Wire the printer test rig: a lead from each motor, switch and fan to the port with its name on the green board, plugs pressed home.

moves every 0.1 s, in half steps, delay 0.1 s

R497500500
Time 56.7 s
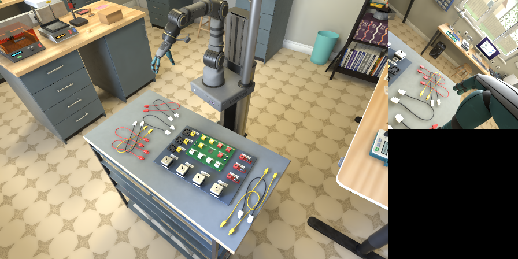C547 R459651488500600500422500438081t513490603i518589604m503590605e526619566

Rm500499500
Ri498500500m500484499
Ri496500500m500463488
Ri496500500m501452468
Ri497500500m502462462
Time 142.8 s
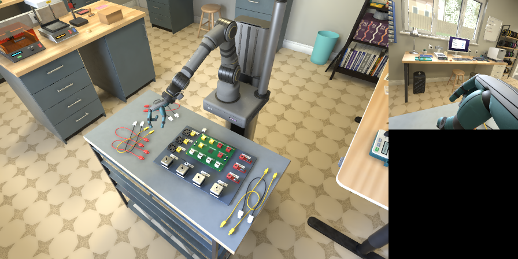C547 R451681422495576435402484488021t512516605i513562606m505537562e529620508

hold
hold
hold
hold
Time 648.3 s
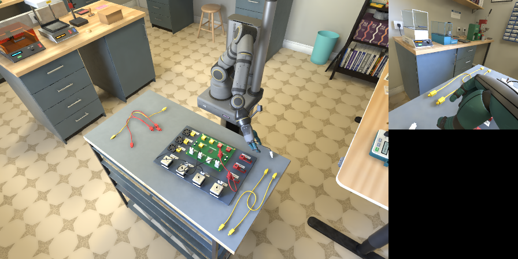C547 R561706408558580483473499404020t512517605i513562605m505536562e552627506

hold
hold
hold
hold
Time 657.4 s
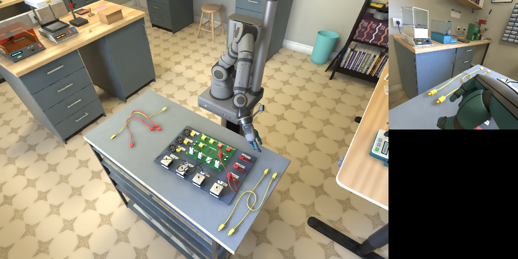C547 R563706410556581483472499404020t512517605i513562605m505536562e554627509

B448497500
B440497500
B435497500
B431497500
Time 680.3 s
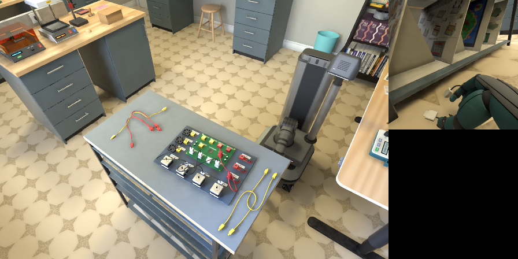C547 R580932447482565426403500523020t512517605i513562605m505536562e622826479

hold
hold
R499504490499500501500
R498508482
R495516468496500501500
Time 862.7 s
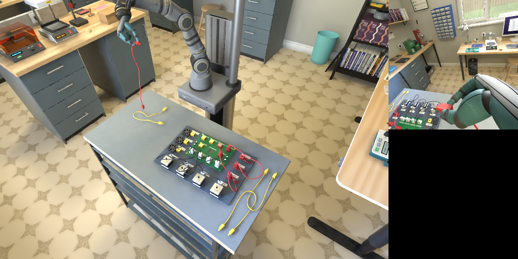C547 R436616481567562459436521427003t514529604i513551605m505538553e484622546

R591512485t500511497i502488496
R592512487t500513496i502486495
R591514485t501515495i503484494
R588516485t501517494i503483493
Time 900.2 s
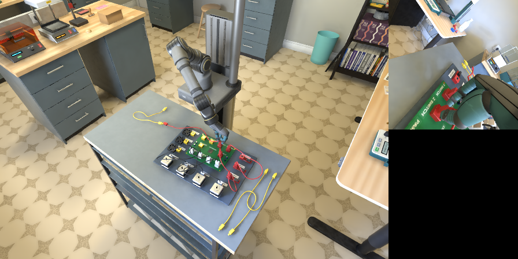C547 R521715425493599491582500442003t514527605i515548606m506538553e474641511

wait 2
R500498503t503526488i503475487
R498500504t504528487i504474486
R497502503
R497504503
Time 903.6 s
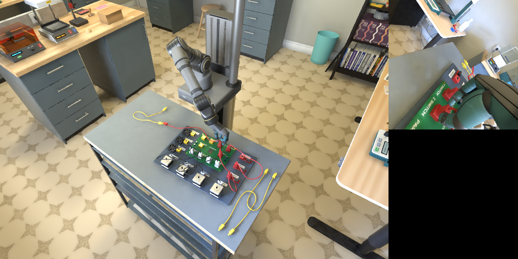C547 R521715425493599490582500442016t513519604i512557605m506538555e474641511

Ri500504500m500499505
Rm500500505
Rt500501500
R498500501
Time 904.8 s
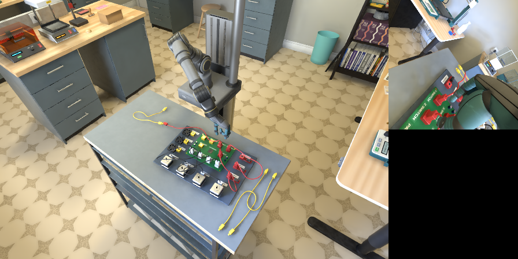C547 R521701427494599491583501444020t513517604i512562605m506537562e475636515

R446464526523476499500
R430484528528470500500
R422494530530468502500
R417502534529466504500
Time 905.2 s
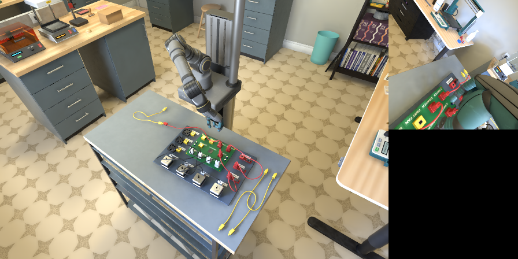C547 R512696431494600503589507456020t513517604i512562605m506537562e472638515

R414506537529464507500
R412510538526462510500
R409512541521462514500
R408512542517460517500
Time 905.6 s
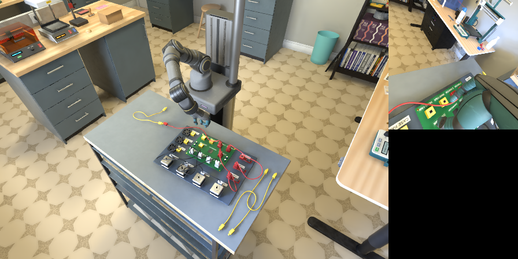C547 R497697438487598517596516478020t513517604i512562605m506537562e469644511

R408512542512460518500
R419512537510464518500
R436510529506472513500
R461506519505482509500
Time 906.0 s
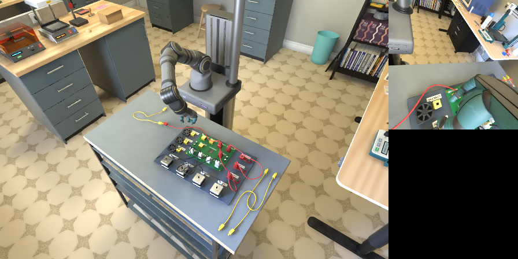C547 R480699445472594518596528504020t513517604i512562605m506537562e466646511

hold
hold
R498500501
hold
hold
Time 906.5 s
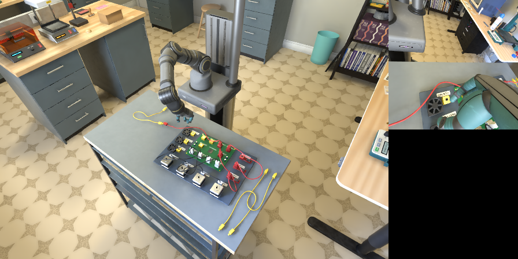C547 R478700447470593519595529508020t513517604i512562605m506537562e466646511

R491500508
R478502518501498502500
R456502538503496503500
R436504557505494503500
R419506571505492503500e469482554
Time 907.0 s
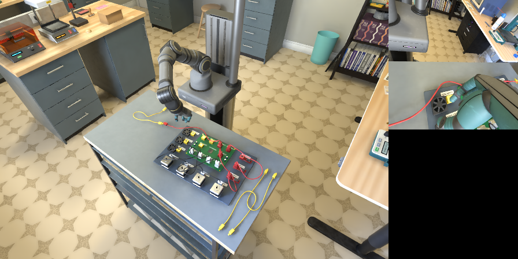C547 R473700450468593519595531509020t513517604i512562605m506537562e464644515

R411508578508492504500
R408508580508492504500
R408508580508492504500
R408506580507492505500
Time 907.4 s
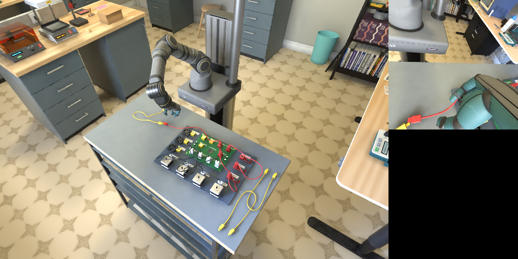C547 R460702462466592521594532515020t513517604i512562605m506537562e460642523

R409506582507492505500
R409506582508490506500
R409508582508490506500
R410508579508492506500
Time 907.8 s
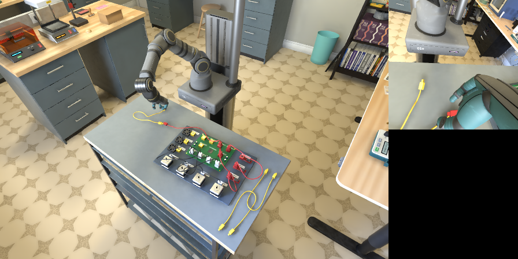C547 R443703477462590522592534521020t513517604i512562605m506537562e458639532

R411508578507492505500e486502537
R425506566507494505500
R441506551505494503500
R466502531
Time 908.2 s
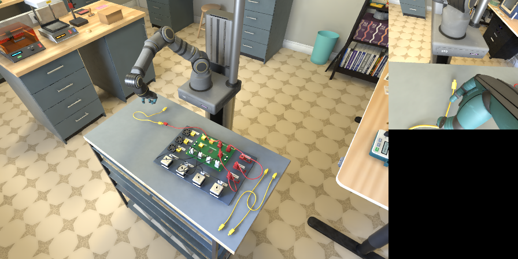C547 R428704490458588524590536527020t513517604i512562605m506537562e456639539

R483502514
hold
hold
hold
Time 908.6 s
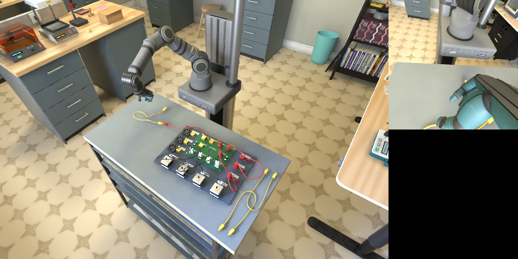C547 R423705494457587524589536529020t513517604i512562605m506537562e455639540

R500498500
hold
B500504500
B500513500
B500527501
B500540501
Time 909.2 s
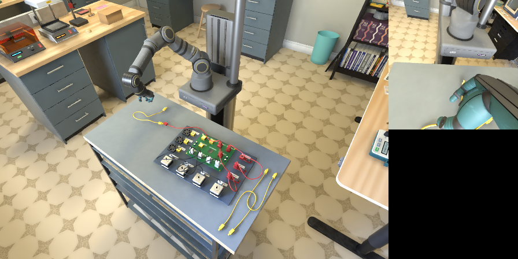C547 R425705493457587524589536528020t513517604i512562605m506537562e457639539

B500551501
B499559501
B499565502
B499567502
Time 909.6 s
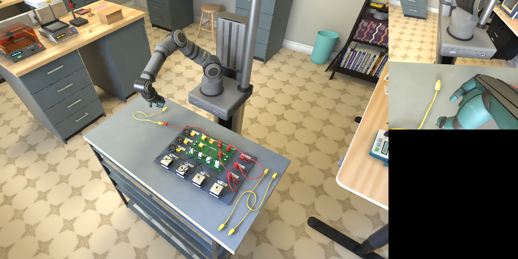C547 R445705477457587524589536529020t513517604i512562605m506537562e477639523

B500566502
B500562502
B500554501
B499544501
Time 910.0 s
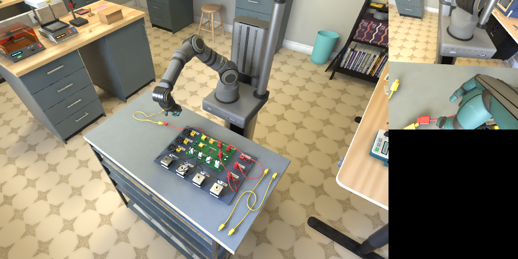C547 R464705462456587524588536529020t513517604i512562605m506537562e493639510

B499532501
B500518501
hold
hold
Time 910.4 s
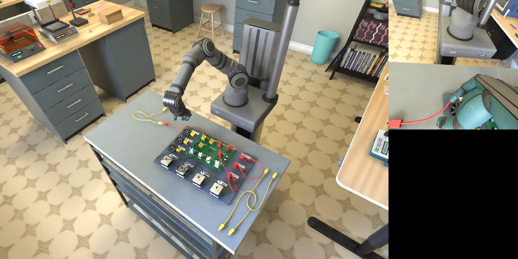C547 R473704455456587524588536530020t513517604i512562605m506537562e504639501

hold
hold
hold
hold
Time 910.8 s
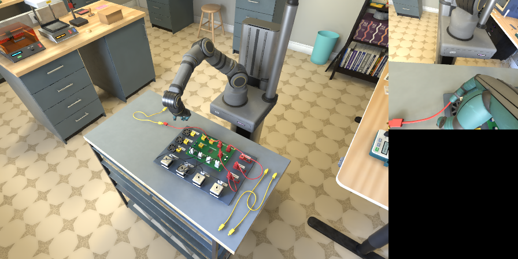C547 R472705455456587524588536530020t513517604i512562605m506537562e504639501

R496500501504496502500t499502500i500498500
R494500502509492505500t500506499i501495499
R488500504516484510500t499502500i500498500
R485500504523478513500t501506499i501494499
R482502507530474512500t500499501i500501501
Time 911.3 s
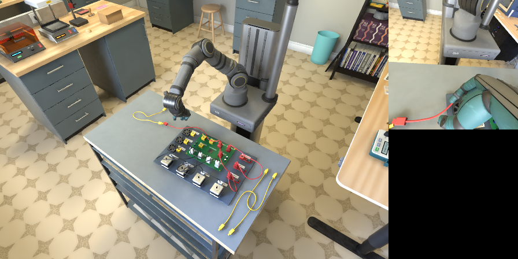C547 R471705455453584526586537535015t513520604i513558605m506537562e504639500

R481504508534476511500
R481508508536478507500
R482512507538480503500
R481514505540482499500t500499500e499528450
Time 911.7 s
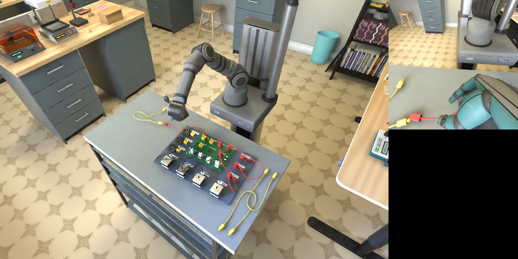C547 R468705457443575534577534554016t513520605i513559606m506537562e504642494

R481516505542482498500e505528445
R483518504540484496500e508530443
R484522505539484494500e506534447
R483532508535488493500e505536452
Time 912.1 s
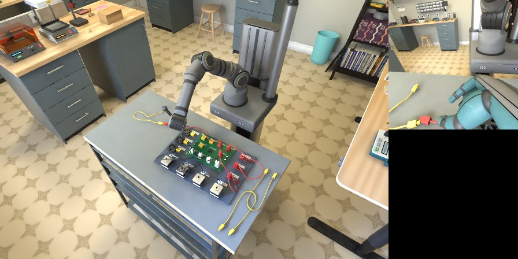C547 R464708458440565546570515570017t513519605i513559606m506537562e504649482

R482542509529488495500e505536458
R483544511520492497500e504530466
R486536508e507518477
R491520507e506506488
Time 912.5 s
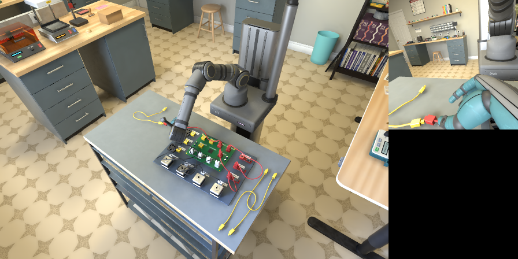C547 R461714460439559553566501575017t513519605i513559606m506537562e504653477

hold
R498502501
hold
hold
hold
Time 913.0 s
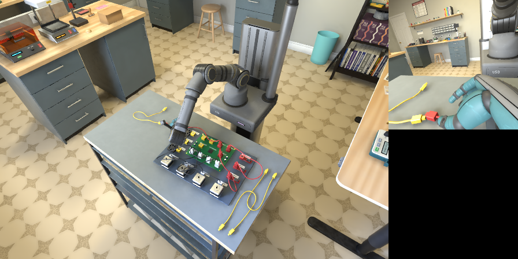C547 R460717461439558553565500576017t513519605i513559606m506537562e505654475

R495502507
R487506513
R476512522499502498500
R468516528
R468520528
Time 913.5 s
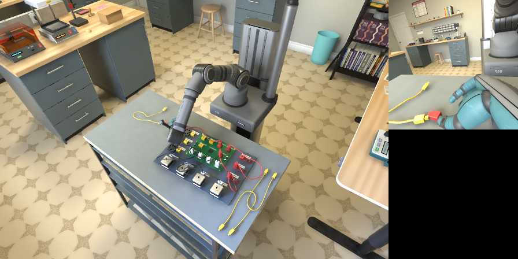C547 R458718463439559553566500575017t513519605i513559606m506537562e504655476

R476522524499500498500
R484524515
R490524510
R495520504
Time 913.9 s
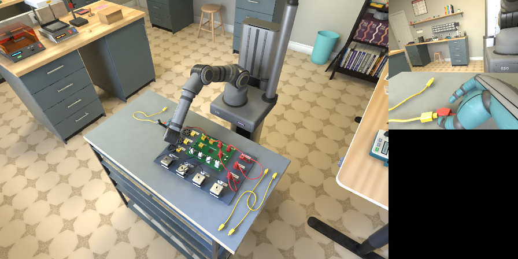C547 R453722467440560553566500575017t513519605i513559606m506537562e502656477

R497514502
hold
hold
hold
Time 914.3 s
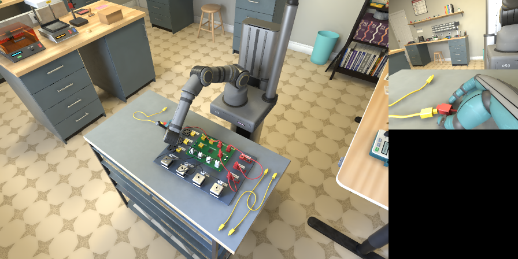C547 R453725467440560553566500575017t514519605i513559606m506537562e501658477

Rt499506500i500494500
hold
Rt499506500i500493500
Rt499506499i500493499
Rt499506499i500493499
